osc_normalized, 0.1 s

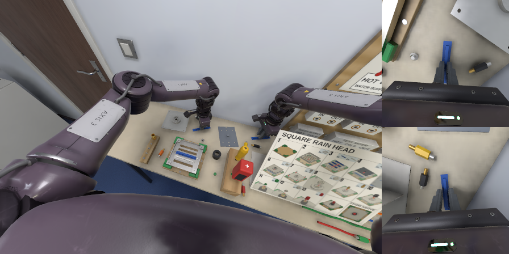R 556 -305 41, -1 0 -100, 97 25 -1, 14. L 567 18 26, 0 0 -100, 93 36 0, 5. Base. Camera 130 10 633, 57 9 -81, 16 -99 0

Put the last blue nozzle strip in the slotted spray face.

[0.000, 0.000, 0.000, 0.000, 0.000, 0.000, 0.75, -0.034, 0.007, 0.091, 0.000, 0.000, -0.044, 1.00, 0.000, 0.000, 0.000]
